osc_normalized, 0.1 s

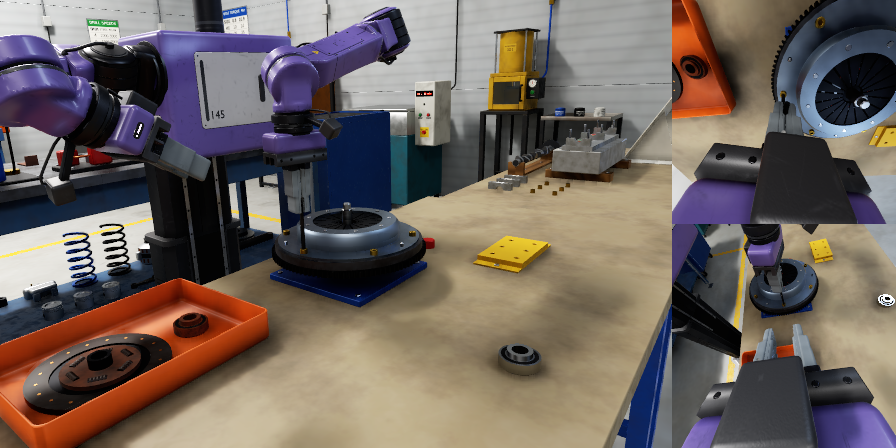R 427 -321 264, -4 85 -53, 100 5 0, 26. L 402 -109 164, 0 0 -100, 24 97 0, 5. Base. Camera 994 -668 361, -65 71 -28, 75 66 -5

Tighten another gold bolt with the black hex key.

[0.000, 0.000, 0.000, 0.000, 0.000, 0.000, 0.44, 0.000, 0.003, 0.006, 0.002, -0.003, -0.105, 1.00, 0.000, 0.000, 0.000]
